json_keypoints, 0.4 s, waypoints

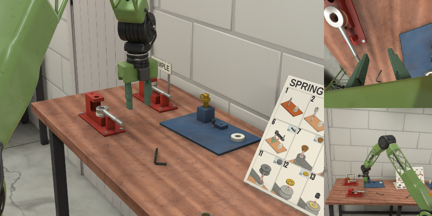R 865 58 85, 1 0 -100, 81 -59 0, 50. Base. Camera -493 -606 666, 86 37 -36, 40 -92 0
{"arm": {"points": [864.3, 58.0, 204.5, 836.6, 78.8, 84.4, 893.4, 37.7, 84.6]}, "base": [0.0, 0.0, 0.000]}

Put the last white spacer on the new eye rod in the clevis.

{"arm": {"points": [890.3, -92.5, 192.8, 862.7, -72.0, 72.6, 919.4, -113.1, 72.9]}, "base": [-0.1, -0.2, 0.000]}
